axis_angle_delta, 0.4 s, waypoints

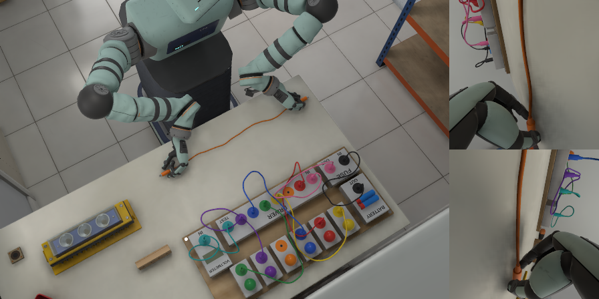R 519 -283 850, 5 -79 -62, 100 1 6, 9, tips 11 24 104, 13 55 105, 5 37 62. L 516 208 849, 4 79 -61, -100 0 -6, 9, tips 11 -24 104, 13 -55 106, 5 -36 63. Base. Camera 1042 -359 2180, -34 18 -92, 49 87 -1

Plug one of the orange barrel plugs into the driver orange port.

right position: 0.0 0.0 -0.1; rotation: 0.98 0.05 -0.19 0.1; gripper: 0.0; thumb: 0.2 0.6 0.0; index: 0.1 -0.7 0.0; middle: 0.0 0.0 0.0
left position: 0.0 0.0 -0.1; rotation: -0.87 0.37 0.33 0.1; gripper: 0.0; thumb: 0.2 -0.6 0.0; index: 0.1 0.9 0.0; middle: 0.0 0.0 0.0
